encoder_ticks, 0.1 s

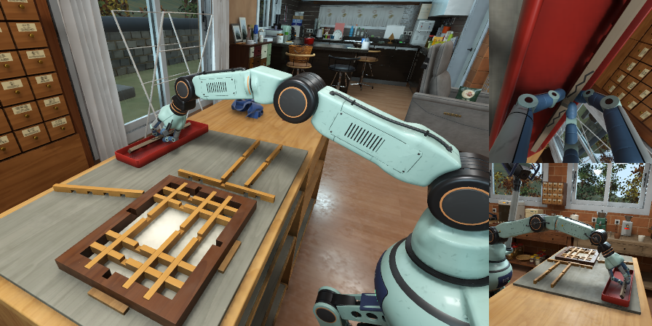R joints 8 54 36 3 39 -3, 817 -113 891, 63 -8 -77, 77 -7 63, 14, tips 0 -18 147, 11 8 145, -11 8 145. Torso joints 151. Base. Camera 190 555 1275, 35 -80 -49, -91 -42 3
2140,2666,2455,2082,2496,2009,14,0,-18,147,11,8,145,-11,8,145,151,0,0,2048

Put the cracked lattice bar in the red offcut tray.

2141,2619,2509,2088,2491,1991,28,0,-22,147,20,11,147,-20,11,147,151,0,0,2048
